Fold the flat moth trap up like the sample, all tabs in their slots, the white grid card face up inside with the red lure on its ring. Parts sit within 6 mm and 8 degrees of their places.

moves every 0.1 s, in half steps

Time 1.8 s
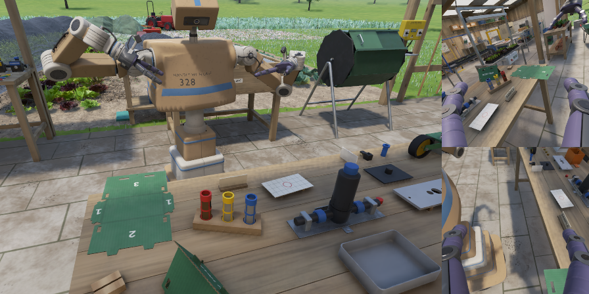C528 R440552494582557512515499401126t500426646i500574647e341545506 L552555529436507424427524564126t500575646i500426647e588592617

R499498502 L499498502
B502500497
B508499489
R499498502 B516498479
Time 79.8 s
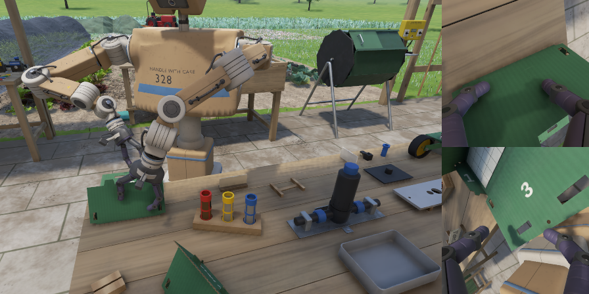C528 R425620451552578465436563545073t500456645i500546646e336556487 L436622399460592501408460502070t500544645i500457646e506532430

R503448490i500493500
R506440481i500493500
R510436474i500493500 L503500506
R509446475i500492500 Lt500499500
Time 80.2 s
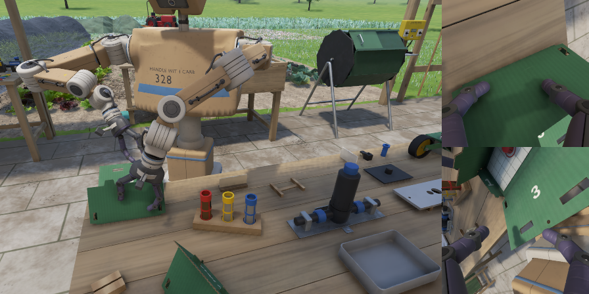C528 R426609447553577464437564544071t500456645i500544645e335550484 L437622399460592500408460502070t500544645i500457646e506532430

R505470487
R505488496
R503496499
hold
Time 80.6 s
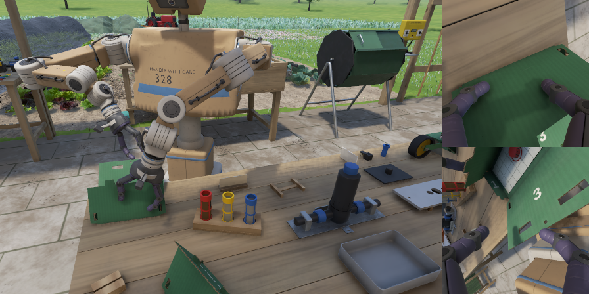C528 R426607446553577464437564544067t500456645i500540645e336547482 L437622399460592501408460502070t500543645i500457646e506532430

R506484489i500497500e503484490
R509462471i500498500
R514446453500496500500i500499500
R517444443500490500500 Li500500499
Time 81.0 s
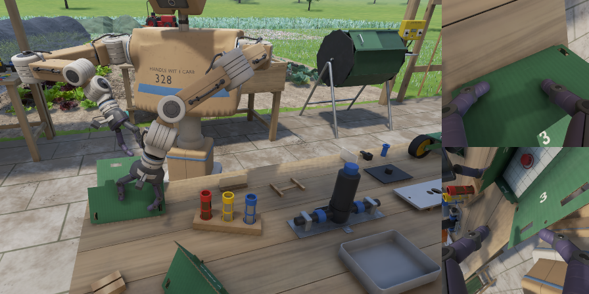C528 R428600440553577465436564543067t500456645i500540645e338542478 L437622399460592501408460502070t500543645i500457646e506532430

R519450440498482499500i500501500
R521460441498474499500
R520470443498470499500i500501500 Lt500501500
R520478443499468502500i500501500 Li500500501
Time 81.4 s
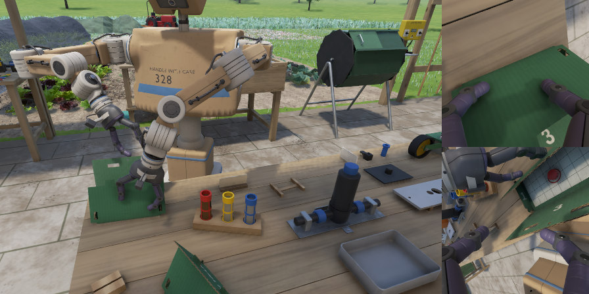C528 R431593427559577475430564530068t500456645i500541645e342537472 L437622399460592501408460503070t500543645i500457645e506532430

R518490451499466502500i500501500
R515500460498464499500i500501500
R513514473498466499500
R509524480498470499500i500501500
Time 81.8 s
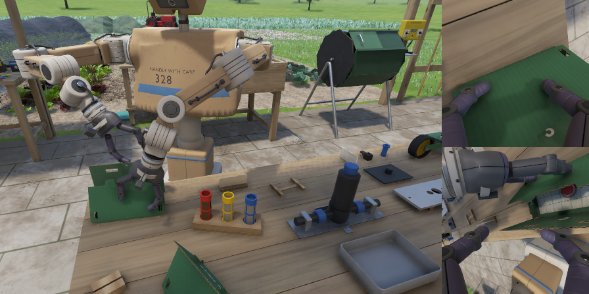C528 R434594420564577490424564512069t500456645i500542645e349535466 L437622399460592501408460503070t500544645i500457646e506532430

R509532484497474501500
R509536487494478503500
R508536490490482506500
R507532492487486507500
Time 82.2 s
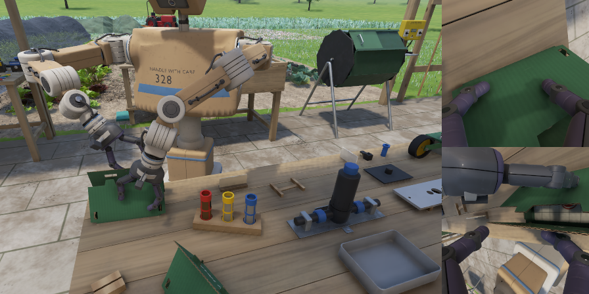C528 R435602417563578497422563497069t500456645i500543645e355537461 L437622399460592501408460503070t500544645i500457646e506532430

R507526492485492506500i500501500
R507520492485498503500 Li500500499
R508514490487500502500
R507512488
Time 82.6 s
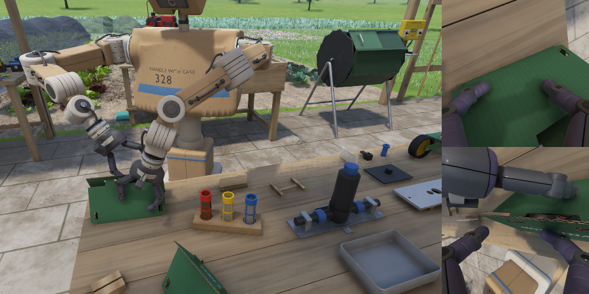C528 R436606415561579491421560490067t500456645i500540644e356539461 L437622399460592500408460503070t500544645i500457645e506532430

R507512483i500503501
R507512483i500505502
R506510485i500508502 Li500501501
Ri500511503
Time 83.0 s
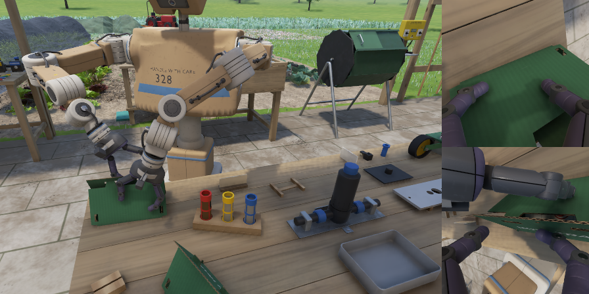C528 R436608414560579492420560491062t500456645i500535643e358539460 L437621398460592499408460502071t500543645i500456645e506532430

Ri500514503
Ri500516503
Ri500518503 Li500502501
Ri500519503 L498504517503504499500
R506504489i500521503 L497504519501506498500
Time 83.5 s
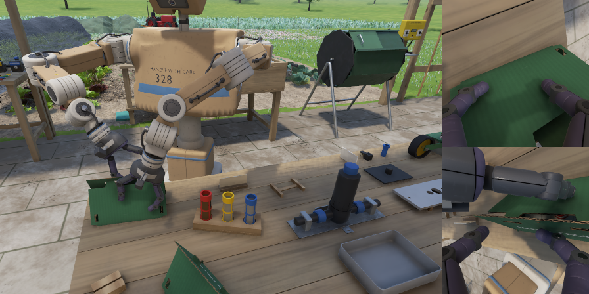C528 R437607414560580492420559491062t500456645i500535644e359539460 L437621398461592499408461503071t500543645i500456645e506532430

R505506487i500522502 L497506519502508496500i500502501
R506508485i500524502 L496506520502510496500
R506508485i500526502 L496506520502510496500
R504508484i500527502 Li500502500
